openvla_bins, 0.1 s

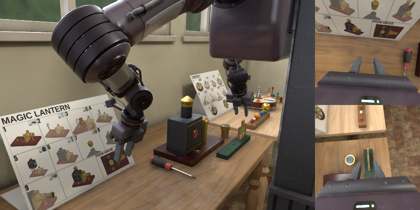R 394 36 1237, 27 75 61, 81 16 -56, 36. L -108 155 823, -26 86 44, 59 -21 78, 37. Base. Camera 1292, 2 -97 -25

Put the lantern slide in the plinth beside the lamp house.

129 130 129 128 129 129 83 128 128 128 128 128 128 85 128 128 128
